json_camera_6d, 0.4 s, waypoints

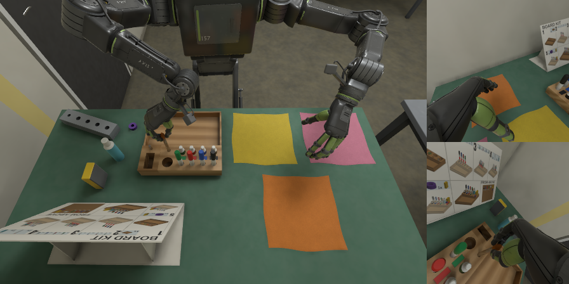R -174 -20 718, -2 51 86, -95 26 -18, 7, tips 15 33 124, 24 54 125, 6 57 125, -10 43 56, -22 41 51. L 291 -14 650, -44 43 79, 8 -85 51, 96, tips 15 12 123, 21 -106 124, 4 -106 125, -13 -107 122, -28 -104 102. Base. Camera 760, -2 -51 -86
{"right": {"position": [-0.174, -0.020, 0.718], "rotation": [0.318, 0.818, -0.480, -0.948, 0.264, -0.178], "gripper": 0.007, "thumb": [0.015, 0.033, 0.124], "index": [0.024, 0.054, 0.125], "middle": [0.006, 0.057, 0.125], "ring": [-0.010, 0.043, 0.056], "little": [-0.022, 0.041, 0.051]}, "left": {"position": [0.291, -0.014, 0.650], "rotation": [-0.895, -0.286, -0.343, 0.077, -0.855, 0.513], "gripper": 0.096, "thumb": [0.015, 0.012, 0.123], "index": [0.021, -0.106, 0.124], "middle": [0.004, -0.106, 0.125], "ring": [-0.013, -0.107, 0.122], "little": [-0.028, -0.104, 0.102]}, "base": [0.000, 0.000, 0.000]}

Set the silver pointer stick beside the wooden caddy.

{"right": {"position": [-0.173, -0.020, 0.718], "rotation": [0.318, 0.817, -0.480, -0.948, 0.264, -0.178], "gripper": 0.026, "thumb": [0.015, 0.025, 0.125], "index": [0.024, 0.067, 0.125], "middle": [0.006, 0.066, 0.126], "ring": [-0.010, 0.040, 0.059], "little": [-0.022, 0.040, 0.055]}, "left": {"position": [0.291, -0.014, 0.650], "rotation": [-0.895, -0.286, -0.341, 0.077, -0.855, 0.513], "gripper": 0.096, "thumb": [0.015, 0.012, 0.123], "index": [0.021, -0.106, 0.124], "middle": [0.004, -0.106, 0.125], "ring": [-0.013, -0.107, 0.122], "little": [-0.028, -0.104, 0.102]}, "base": [0.000, 0.000, 0.000]}
